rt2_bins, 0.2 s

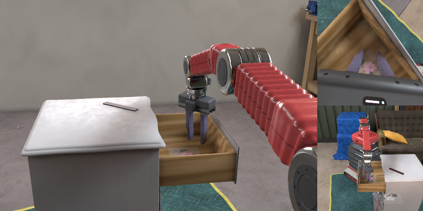R 595 -555 718, -1 -6 -100, -100 6 1, 46. Camera -36 509 1310, 56 -75 -35, -80 -61 0

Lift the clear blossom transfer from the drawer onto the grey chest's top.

0 128 128 125 128 128 128 163
